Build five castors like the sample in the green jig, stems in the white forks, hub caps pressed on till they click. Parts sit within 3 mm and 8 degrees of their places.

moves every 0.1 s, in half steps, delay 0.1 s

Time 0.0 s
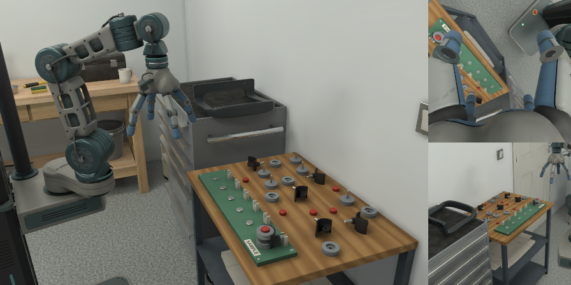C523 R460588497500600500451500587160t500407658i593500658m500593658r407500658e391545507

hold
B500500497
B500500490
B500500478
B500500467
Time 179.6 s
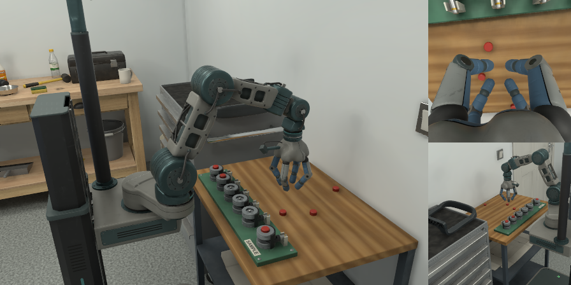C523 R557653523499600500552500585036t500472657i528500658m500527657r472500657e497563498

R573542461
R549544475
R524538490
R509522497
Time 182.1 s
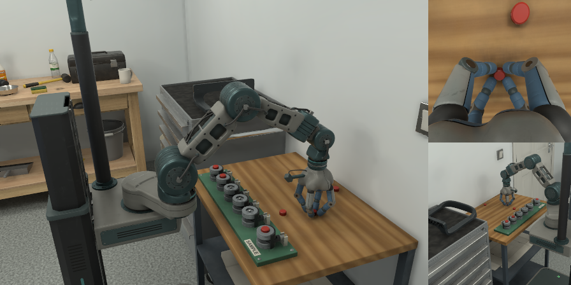C523 R576674513500600500552500585022t500480658i521500658m500521657r478500657e514574498

Rt500513493i480500489m500479489r521500489
R500492500m500479488
R498472500t500510494i484500491m500483490r517500491
R487448504t500509495i485500492m500484491r516500492e473482492
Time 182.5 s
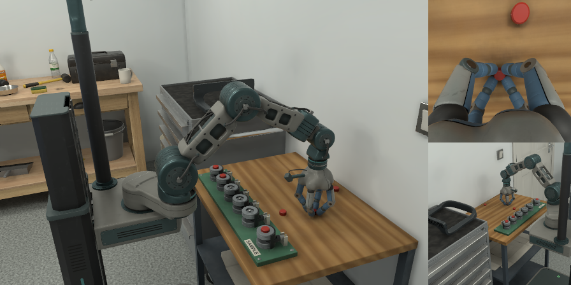C523 R576673513500600500552500585018t500482656i518500656m500519657r481500657e514574498

R468430509
R444428517t500511495i483500491m500481490r519500490
R423438526t500512494i481500489m500479489r520500489
R406454531m500479488r521500488
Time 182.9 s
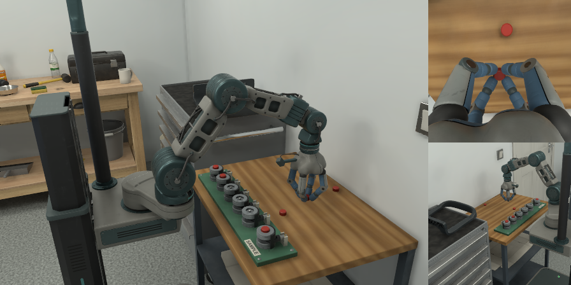C523 R569660515501600500552500585018t500482656i518500656m500519656r481500657e505567497

R398468532
R395480534
R393486533
R391488533i480500489
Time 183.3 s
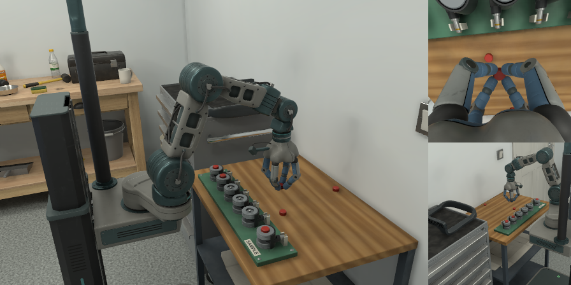C523 R546653523501600500552500585018t500482656i518500656m500519656r481500656e488559495

R393488535t500513494
R393490535
R393494533
R404500531
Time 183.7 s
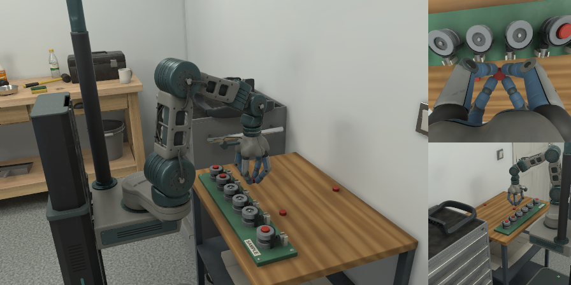C523 R524650530501600500553500585018t500482656i518500656m500519656r481500656e473554491

R421508526
R446520518t500512494i481500490r520500489
R472530510
R491532505t500511494i482500490m499480489
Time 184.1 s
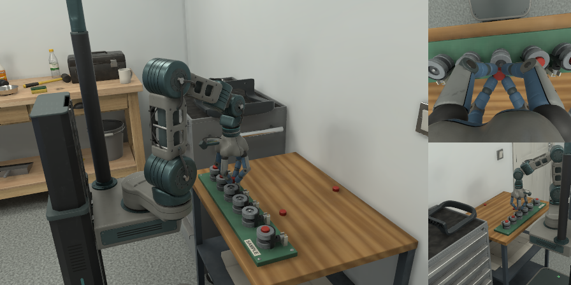C523 R509653534501600500553500585018t500482656i518500656m500519656r481500656e467553487

R498528502
R500518500
R500508498
Rt500512494i481500489m499479488r521500488
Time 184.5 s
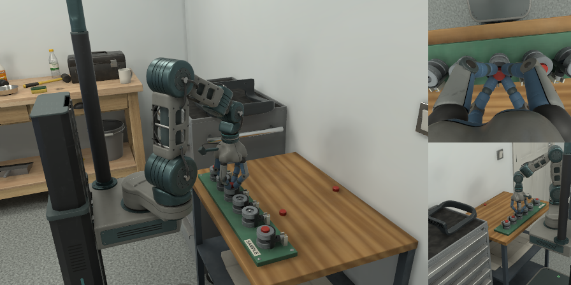C523 R509658535500600500552500585018t500482656i518500656m500519656r481500656e469554489

hold
Ri480500488m499478487
Rt500510495i484500492m499483491r517500491
R500502500t500503499i495500498m500494498r506500498
Rt500499500i501500500m500501500r499500500
Rt500497500i503500500m500503500r497500500
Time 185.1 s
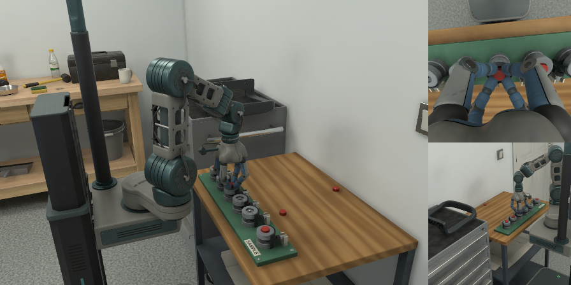C523 R509658535500600500552500585019t500481656i518500657m500519657r480500657e468554489

Rt500495500i505500500m500505500r495500500
Rt500493500i508500500m500507500r493500500
Rt500492501i509500501m500508501r492500501
Rt500493501i509500501m500507501r492500501
R500498500t500498501i503500501m500503501r497500501
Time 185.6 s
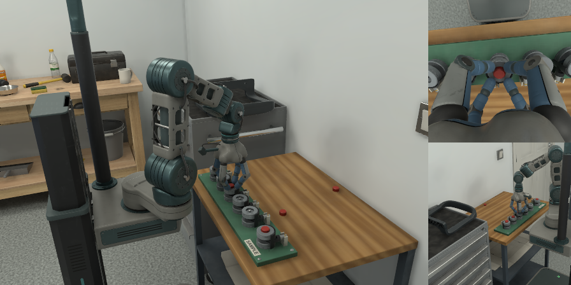C523 R509658535500600500552500585033t500474656i525500657m500525657r474500657e469554489

R500484500t500501500
R504470499t500502500i498500500
R518464491r501500500
R537470482i499500500m500499500
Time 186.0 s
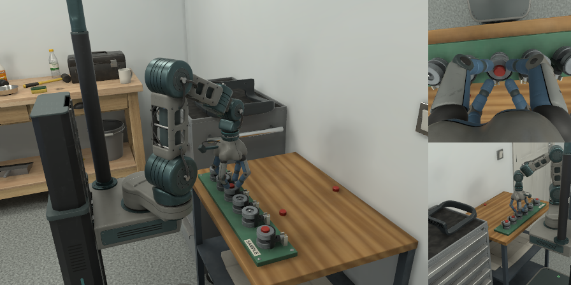C523 R509655535500600500552500585037t500472657i528500657m500528658r471500657e467553488

R564482470
R581496463
R592506456
R595512455
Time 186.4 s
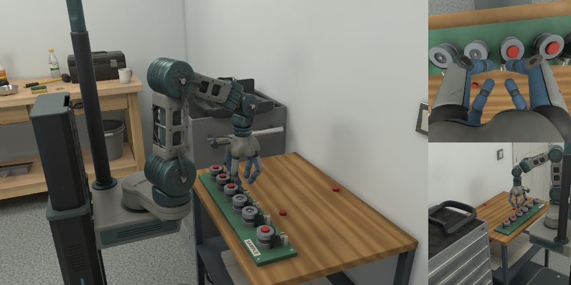C523 R518651530500600500552500585036t500472657i528500657m500528658r472500657e470554489

R595520455e557520513
R592526456
R581538461
R568546469
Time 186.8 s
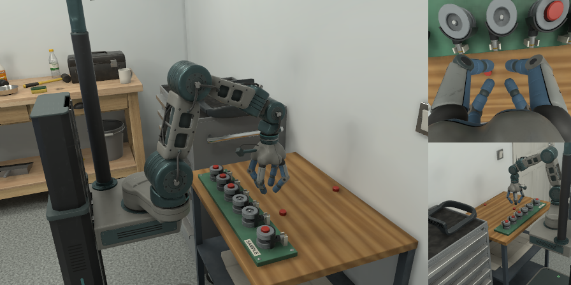C523 R540654519499600500552500585036t500473657i528500657m500527657r472500657e482557492

R544546481
R522538491
R506522499
hold
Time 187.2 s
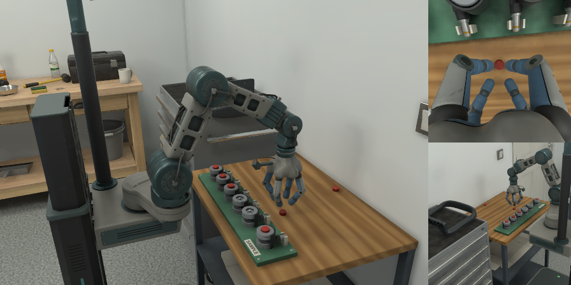C523 R550663514499600500552500585036t500473657i528500657m500527657r472500657e492561493

hold
hold
R500500500
R500506500
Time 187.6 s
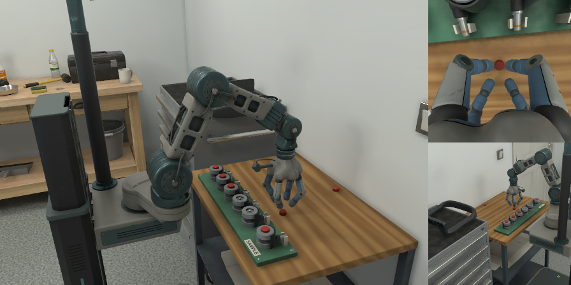C523 R551664514500600500552500585036t500473657i528500657m500527657r472500657e492562494

R500518500
R500530500
R500534500
R500534500
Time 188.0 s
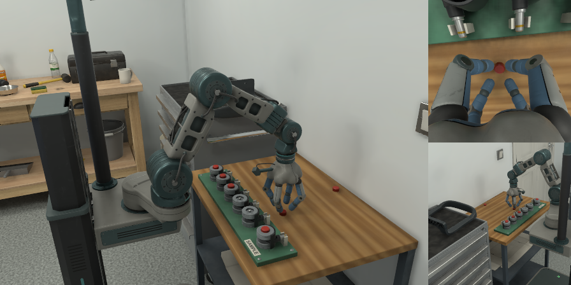C523 R551668514500600500552500585036t500473657i528500657m500527657r472500657e494563494

R500528500
R500520500
hold
R500502500
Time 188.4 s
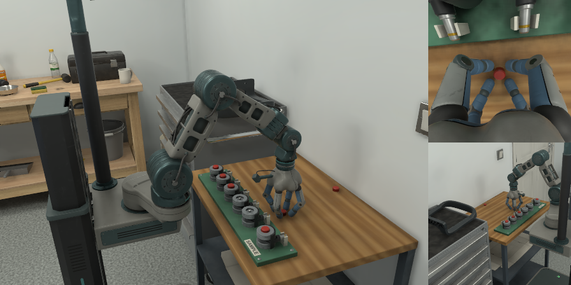C523 R551674514500600500552500585036t500473657i528500657m500527657r472500657e497564495

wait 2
Rt500504500i495500500m500495500r504500500
hold
Rt500504500r504500500
Rt500504500i495500500m500495500r504500500
Rt500504500i495500500m500496500r504500500
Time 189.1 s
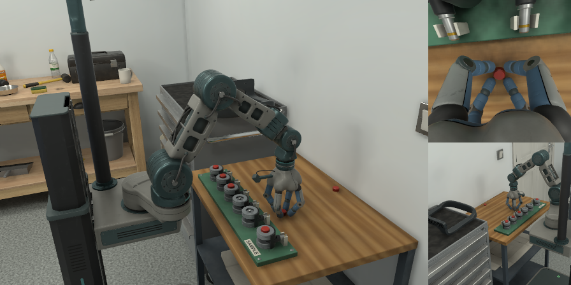C523 R551674514500600500552500585028t500476657i524500657m500523657r475500657e497564495

Rt500504500r504500500
Rt500502500i497500499m500497499r503500499
Rt500508496i487500493m500486493r513500494
Rt500514492i478500487m500477487r521500488
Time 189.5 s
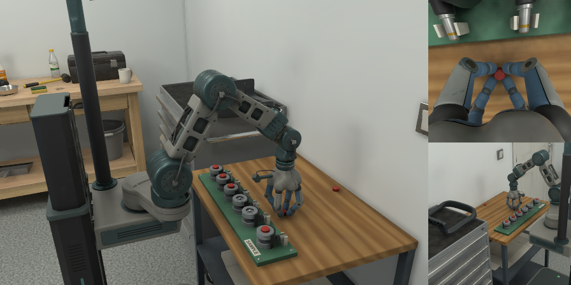C523 R551674514500600500552500585022t500480657i520500658m500521658r479500657e497564495

hold
R498490500i480500489
R496470499t500513493i478500488m500477487r522500488
R484448501t500515492i476500486m500475485r523500486
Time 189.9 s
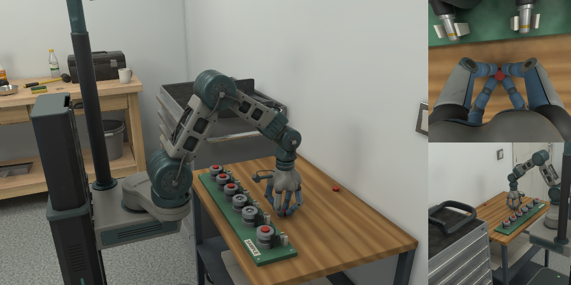C523 R551673514500600500552500585018t500482656i518500656m500518656r481500656e496564495

R459434501r524500486
R435430504
R415438502
R402450502
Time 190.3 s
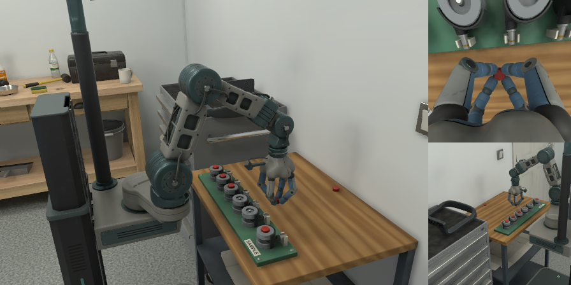C523 R543661515501600500552500585017t500482656i518500656m500518656r481500656e485558492

R396460503
R404472505
R422488504
R447508502
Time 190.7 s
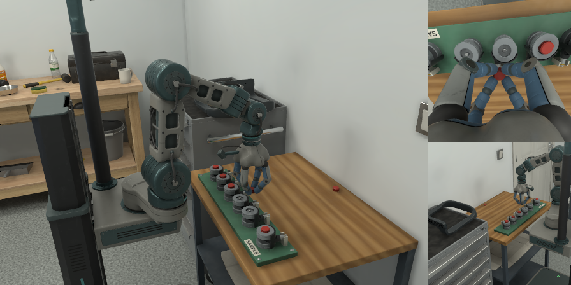C523 R522652515501600500552499585017t500482656i518500656m500518656r481500656e465554484

R473526502
R492532501
R498528500
R500518500
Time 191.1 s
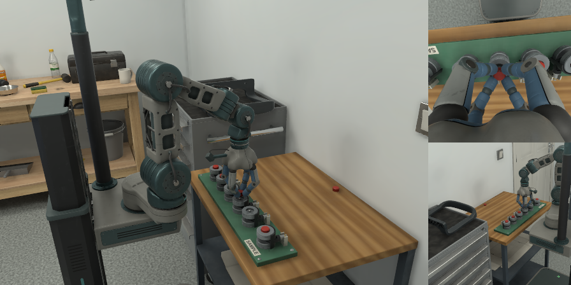C523 R515656516501600500552500585017t500482656i518500656m500518656r481500656e463554482

R500508500
hold
hold
R500500500
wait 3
Rt500509495i485500492m500484491r515500492
Rt500502499i497500499m500497499r503500499
Rt500498500i502500500m500502500r498500500
